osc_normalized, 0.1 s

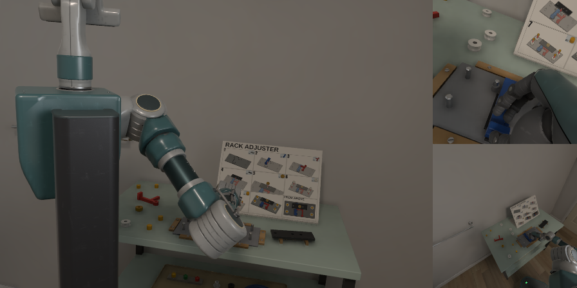R 202 -444 908, 29 22 -93, 75 -65 8, 18, tips 15 25 124, 24 58 126, 6 59 125, -10 43 57, -22 42 51. Base. Camera -828 109 1478, 85 -47 -23, -47 -88 7

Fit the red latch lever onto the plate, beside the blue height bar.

[0.122, 0.034, 0.049, 0.041, -0.023, -0.029, 0.14, 0.000, 0.010, 0.000, 0.000, 0.000, 0.000, 0.000, 0.000, 0.000, 0.000, -0.008, 0.023, 0.007, -0.009, 0.015, 0.000, 0.000, 0.000]
